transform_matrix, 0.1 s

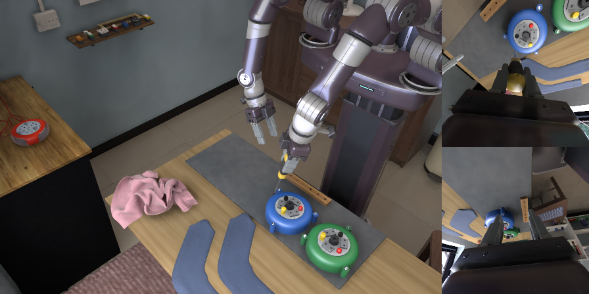R 360 -129 165, -1 45 -89, -100 0 1, 52. L 485 52 247, 1 -20 -98, 68 72 -14, 31. Base. Camera 1125 474 976, -50 -55 -67, -74 67 0
right matrix: -0.008 -1.000 -0.008 0.360 -0.894 0.003 0.449 -0.129 -0.449 0.011 -0.893 0.165; gripper: 0.052
left matrix: -0.730 0.683 0.008 0.485 0.669 0.717 -0.198 0.052 -0.141 -0.139 -0.980 0.247; gripper: 0.031
base: 0.000 0.000 0.000

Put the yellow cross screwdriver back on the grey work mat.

right matrix: -0.008 -1.000 -0.008 0.361 -0.893 0.004 0.449 -0.129 -0.449 0.011 -0.893 0.165
left matrix: -0.920 0.391 0.002 0.469 0.378 0.892 -0.248 0.045 -0.098 -0.228 -0.969 0.246; gripper: 0.015
